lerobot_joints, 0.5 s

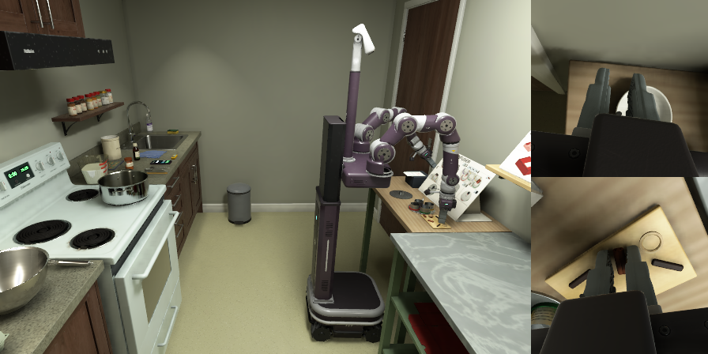R joints 7 33 42 96 0 9 15, 389 -231 22, 0 0 -100, -38 -93 0, 16. L joints 33 56 24 61 -102 -31 79, 624 414 94, 66 -18 -73, -8 -98 17, 21. Torso joints 792. Base. Camera -459 -1726 808, -2 94 -35, 100 2 0
{"right_j1.pos": 7.4, "right_j2.pos": 33.1, "right_j3.pos": 41.6, "right_j4.pos": 95.6, "right_j5.pos": -0.4, "right_j6.pos": 9.5, "right_j7.pos": 15.1, "right_grip.pos": 17, "left_j1.pos": 32.6, "left_j2.pos": 56.1, "left_j3.pos": 24.0, "left_j4.pos": 60.9, "left_j5.pos": -101.6, "left_j6.pos": -31.2, "left_j7.pos": 78.8, "left_grip.pos": 22, "t1.pos": 792.1, "forward.pos": 0.0, "left.pos": 0.0, "turn_left.pos": 0.0}

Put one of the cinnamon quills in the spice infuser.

{"right_j1.pos": 7.4, "right_j2.pos": 32.4, "right_j3.pos": 41.5, "right_j4.pos": 96.1, "right_j5.pos": -0.7, "right_j6.pos": 9.8, "right_j7.pos": 15.3, "right_grip.pos": 9, "left_j1.pos": 33.9, "left_j2.pos": 37.9, "left_j3.pos": 49.5, "left_j4.pos": 55.1, "left_j5.pos": -64.4, "left_j6.pos": -17.9, "left_j7.pos": 44.4, "left_grip.pos": 57, "t1.pos": 792.1, "forward.pos": -0.1, "left.pos": 0.0, "turn_left.pos": 0.0}
